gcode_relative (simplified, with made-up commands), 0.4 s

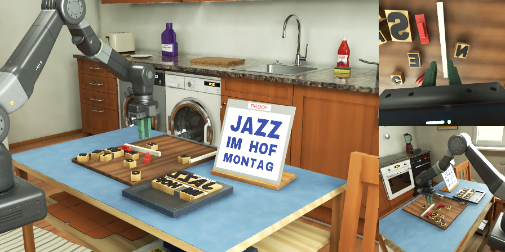R 663 54 77, 0 0 -100, 99 11 0, 20. Base. Camera -381 -1232 530, 68 69 -25, 71 -71 -1

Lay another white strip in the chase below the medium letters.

G91 G1 X3.0 Y4.7 Z-0.8
